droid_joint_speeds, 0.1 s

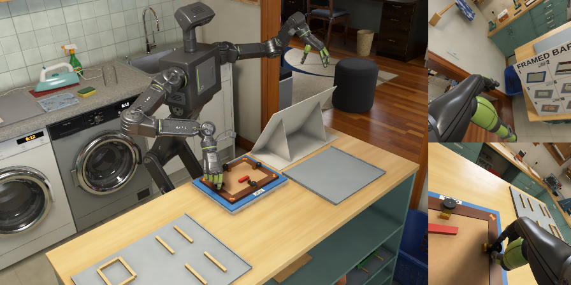R joints 54 81 -73 123 38 -80 98, 403 -420 62, 0 0 -100, 67 -74 0, 8, tips 15 30 124, 15 64 125, 7 44 65, -10 41 57, -21 40 52. L joints 75 56 -35 101 65 -102 29, 508 338 330, 0 0 -100, -100 0 0, 96, tips 15 12 123, 21 -106 124, 4 -106 125, -13 -107 122, -28 -104 102. Torso joints 462. Base. Camera 1163 -1570 1061, -48 72 -50, 85 52 -6

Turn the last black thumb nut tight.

[0.04, -0.57, 0.20, -0.36, 0.30, -1.22, 1.19, 1.00, 0.000, 0.000, 0.000, 0.000, 0.000, 0.000, 0.000, 0.000, 0.000, 0.000, 0.000, 0.000, 0.000, 0.000, 0.000, 0.00, 0.00, 0.00, 0.01, 0.00, 0.00, 0.00, 0.00, 0.000, 0.000, 0.000, 0.000, 0.000, 0.000, 0.000, 0.000, 0.000, 0.000, 0.000, 0.000, 0.000, 0.000, 0.000, 0.000, 0.000, 0.000, 0.00]
